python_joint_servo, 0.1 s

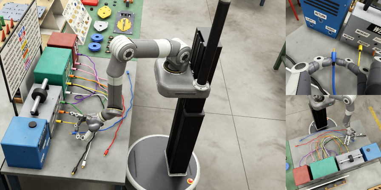R joints -30 64 -1 118 41 -61 96, 612 211 72, 77 6 -63, 21 -96 16, 7, tips 0 -15 158, 30 122 159, 0 15 160, -30 125 156. Torso joints 921. Base. Camera 465 1417 1490, -13 -73 -67, -99 8 9
arm.servo_j([-0.531, 1.114, -0.009, 2.061, 0.719, -1.066, 1.674])
arm.gripper.move(0.007)
arm.move_thumb(0.000, -0.015, 0.158)
arm.move_index(0.030, 0.122, 0.159)
arm.move_middle(0.000, 0.015, 0.160)
arm.move_ring(-0.030, 0.125, 0.156)
torso.move(0.921)
base.move(0.000, 0.000, 0.000)

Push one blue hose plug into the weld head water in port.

arm.servo_j([-0.537, 1.108, -0.033, 1.962, 0.835, -0.853, 1.552])
arm.gripper.move(0.000)
arm.move_thumb(0.000, 0.001, 0.147)
arm.move_middle(0.000, -0.009, 0.143)
arm.move_ring(-0.030, 0.126, 0.155)
